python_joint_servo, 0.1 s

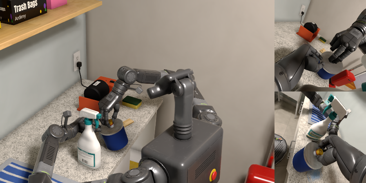R joints 105 42 -78 108 110 -69 -14, 426 -62 1013, -1 0 -100, 16 99 0, 17, tips 10 29 123, 24 61 126, 7 63 125, -10 41 58, -21 41 52. L joints 74 38 -67 94 130 -47 18, 461 -22 987, -59 -72 -35, -77 64 -1, 2, tips 16 -35 123, 16 -60 125, 7 -44 74, -10 -40 66, -22 -39 60. Torso joints 215. Base. Camera -387 833 1831, 53 -70 -48, -78 -62 5
right.servo_j([1.825, 0.741, -1.359, 1.884, 1.921, -1.199, -0.242])
right.gripper.move(0.017)
right.move_thumb(0.010, 0.029, 0.123)
right.move_index(0.024, 0.061, 0.126)
right.move_middle(0.007, 0.063, 0.125)
right.move_ring(-0.010, 0.041, 0.058)
right.move_little(-0.021, 0.041, 0.052)
left.servo_j([1.296, 0.661, -1.161, 1.642, 2.266, -0.821, 0.309])
left.gripper.move(0.002)
left.move_thumb(0.016, -0.035, 0.123)
left.move_index(0.016, -0.060, 0.125)
left.move_middle(0.007, -0.044, 0.074)
left.move_ring(-0.010, -0.040, 0.066)
left.move_little(-0.022, -0.039, 0.060)
torso.move(0.215)
base.move(0.000, 0.000, 0.000)

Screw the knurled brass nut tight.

right.servo_j([1.840, 0.759, -1.376, 1.923, 1.864, -1.170, -0.121])
right.gripper.move(0.002)
right.move_thumb(0.021, 0.051, 0.116)
right.move_index(0.021, 0.046, 0.120)
right.move_middle(0.006, 0.048, 0.119)
right.move_ring(-0.010, 0.041, 0.057)
right.move_little(-0.021, 0.041, 0.051)
left.servo_j([1.291, 0.663, -1.166, 1.635, 2.260, -0.826, 0.303])
left.gripper.move(0.004)
left.move_thumb(0.009, -0.033, 0.124)
left.move_index(0.014, -0.060, 0.125)
left.move_middle(0.006, -0.044, 0.074)
left.move_little(-0.021, -0.039, 0.060)
